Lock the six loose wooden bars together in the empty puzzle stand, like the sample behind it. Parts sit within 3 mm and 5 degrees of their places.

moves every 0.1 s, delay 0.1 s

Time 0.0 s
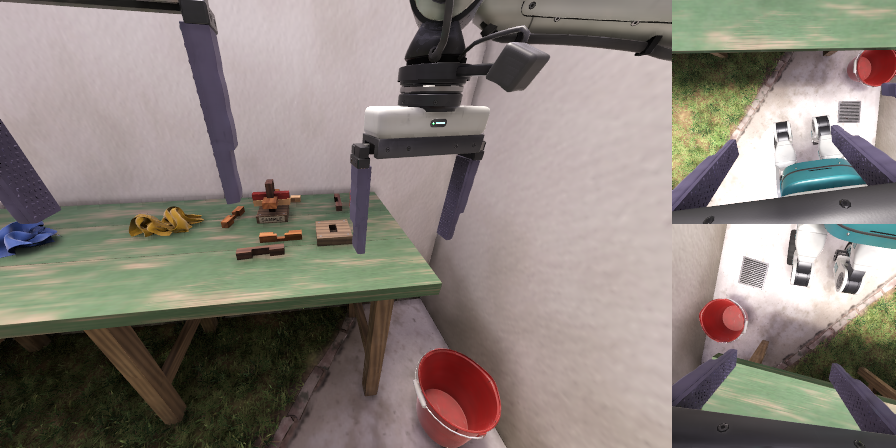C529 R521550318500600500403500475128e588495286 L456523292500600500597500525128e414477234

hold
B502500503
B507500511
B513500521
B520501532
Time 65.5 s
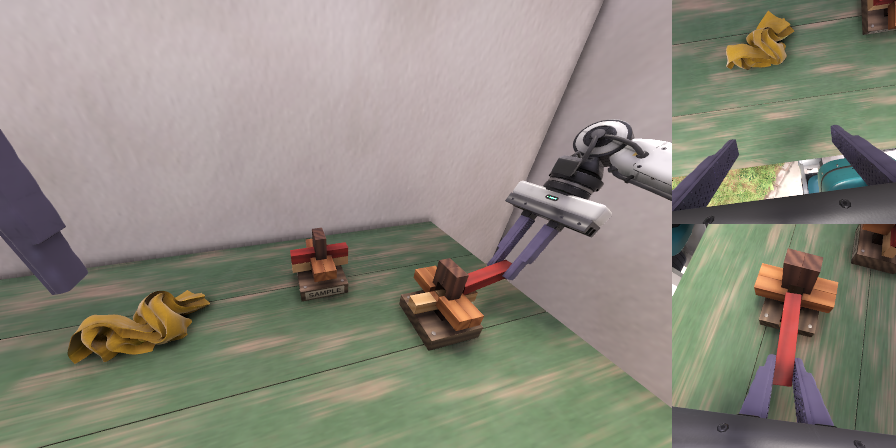C529 R578581336459590485465500594023e623539275 L426536278500600500597500525128e384492220

R497500502
R498500501500501500500
R498501498500503500500
R498501495500504500500
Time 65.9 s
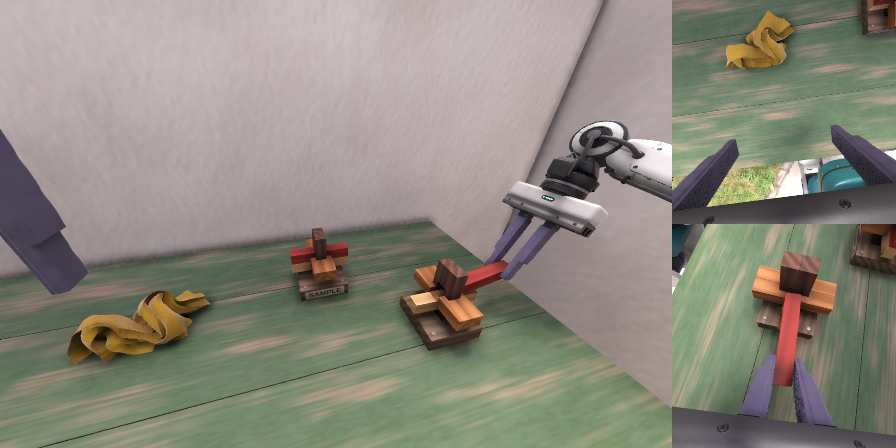C529 R577581336459590486467500594023e623539275 L426536278500600500597500525128e384492220

R497500495500504500500
R497500496500504500500
R497500496499503501500
R498500497499502502500
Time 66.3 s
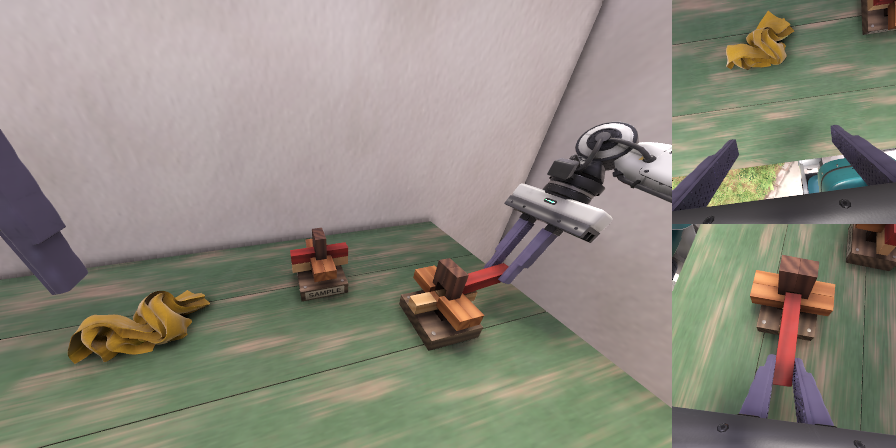C529 R576581334458590488473500596023e624540272 L426536278500600500597500525128e384492220

R498501498499501502500
R497502498499501503500
R497503498499501504500
R496503498499501504500
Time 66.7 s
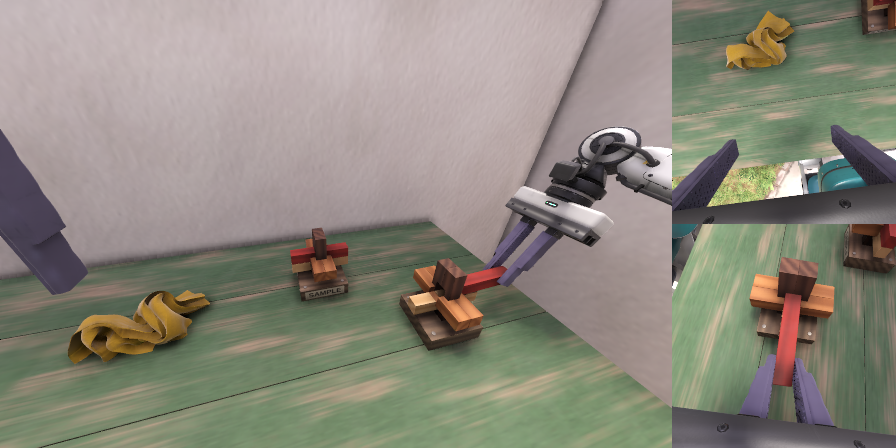C529 R575582333454588488474500597023e625541271 L426536278500600500597500525128e384492220

R495502498
R494501498500501501500
R494500498
R495500498
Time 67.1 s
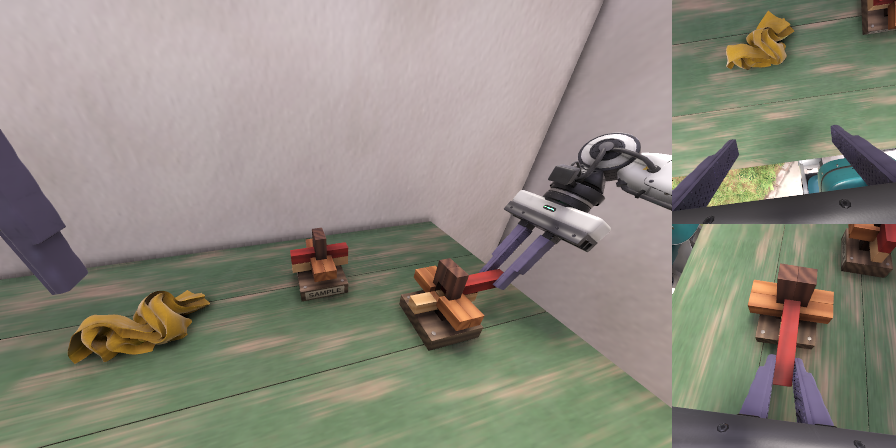C529 R572583332452587488476500597023e625541270 L426536278500600500597500525128e384492220

R495500498
R494500498
R494500499
R495499499
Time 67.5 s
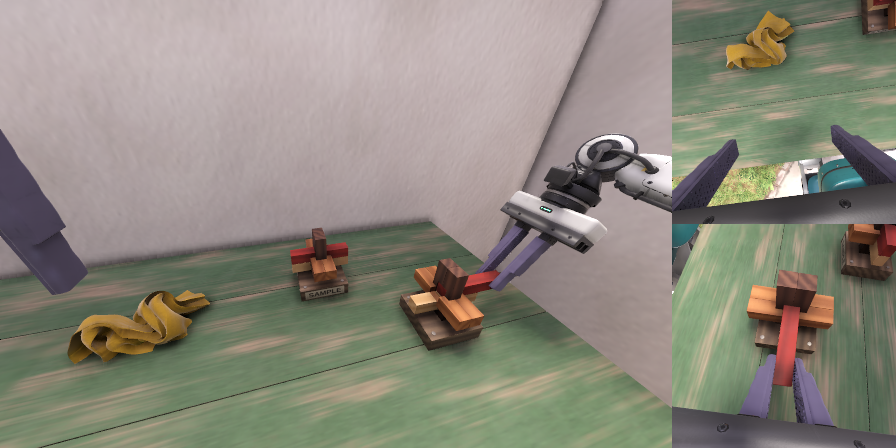C529 R570583332452587488476500597023e625541270 L426536278500600500597500525128e384492220

R495499499
R494500498
R494500498
R495500499
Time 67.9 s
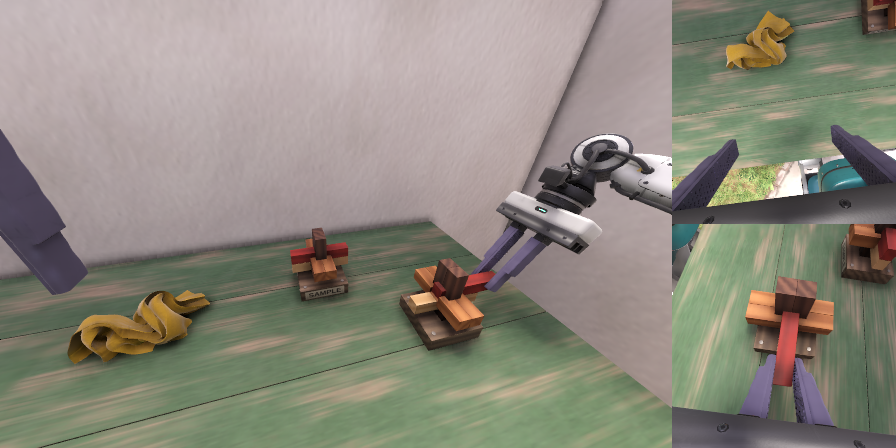C529 R567583331452587488476500597023e625541270 L426536278500600500597500525128e384492220

R495500499
R494500499
R494499498
R495499498
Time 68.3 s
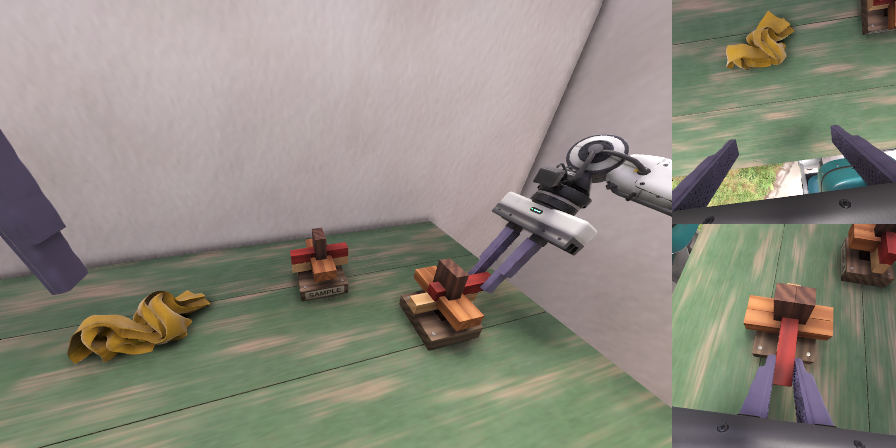C529 R565583330452587488476500597023e625541271 L426536278500600500597500525128e384492220

R495500499
R494500499
R494500498
R495500498
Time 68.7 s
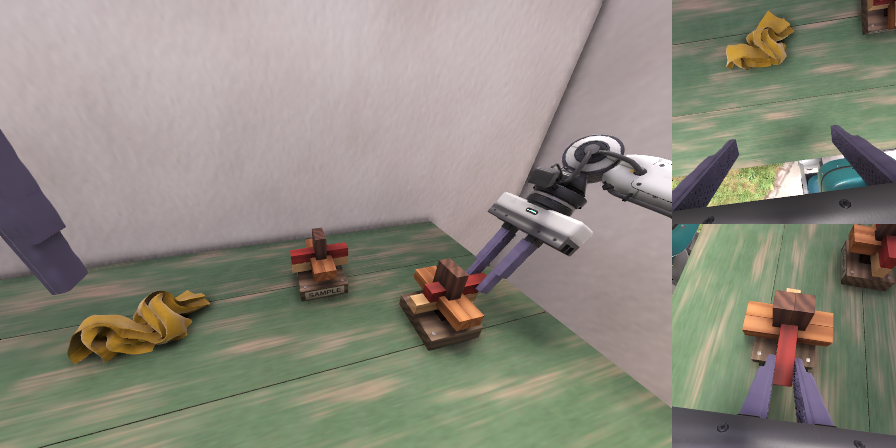C529 R563583330452587488476500597023e625541271 L426536278500600500597500525128e384492220

R495500499
R495500499
R494500498
R494500498
